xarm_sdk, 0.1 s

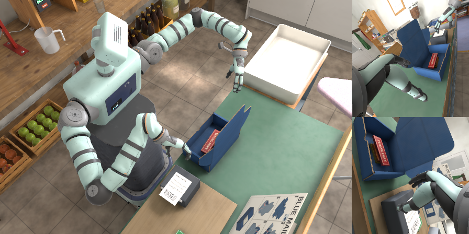R 474 -72 141, 17 -18 -97, 87 48 6, 61, tips 13 3 105, 18 76 105, 3 76 105. L 474 328 194, -11 -35 -93, -77 62 -15, 81, tips 13 10 103, 18 -89 104, 4 -89 105. Base. Camera 842 -472 1175, -38 43 -82, 80 60 -6
right.set_servo_cartesian([474.2, -71.7, 140.7, 176.4, 13.6, 118.2])
right.set_gripper_position(642)
right.move_thumb(12.7, 2.6, 104.5)
right.move_index(18.0, 76.1, 105.2)
right.move_middle(3.3, 76.2, 105.2)
left.set_servo_cartesian([473.7, 327.9, 194.1, -171.1, -19.8, -131.7])
left.set_gripper_position(850)
left.move_thumb(12.5, 10.2, 103.3)
left.move_index(18.0, -89.0, 104.3)
left.move_middle(3.7, -89.3, 105.4)
base.move(0.0, 0.0, 0.0)

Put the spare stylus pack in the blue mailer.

right.set_servo_cartesian([487.5, -109.8, 139.0, 176.9, 13.7, 126.9])
right.set_gripper_position(639)
right.move_thumb(12.8, 3.4, 104.5)
right.move_index(17.9, 75.8, 105.2)
right.move_middle(3.3, 75.9, 105.2)
left.set_servo_cartesian([473.5, 327.5, 194.0, -171.2, -19.8, -131.7])
left.move_thumb(12.5, 10.4, 103.7)
left.move_index(17.9, -88.9, 104.4)
left.move_middle(3.8, -89.5, 105.4)
